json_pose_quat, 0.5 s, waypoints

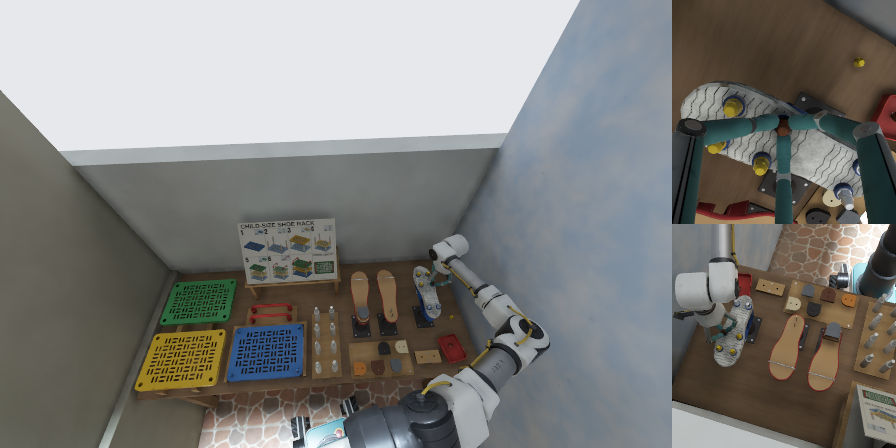R 477 -629 949, 0 0 -100, -97 26 0, 11, tips 0 -12 198, 9 6 199, -11 6 198. Base. Camera 50 -34 2033, 63 -18 -75, -28 -96 -1
{"arm": {"position": [0.477, -0.629, 0.949], "rotation": [0.000, 0.608, -0.794, 0.000], "gripper": 0.011, "thumb": [0.000, -0.012, 0.198], "index": [0.009, 0.006, 0.199], "middle": [-0.011, 0.006, 0.198]}, "base": [0.000, 0.000, 0.000]}

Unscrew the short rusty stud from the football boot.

{"arm": {"position": [0.478, -0.628, 0.949], "rotation": [0.000, 0.668, -0.744, -0.001], "gripper": 0.021, "thumb": [0.000, -0.017, 0.198], "index": [0.013, 0.009, 0.199], "middle": [-0.015, 0.008, 0.199]}, "base": [0.001, 0.000, 0.001]}
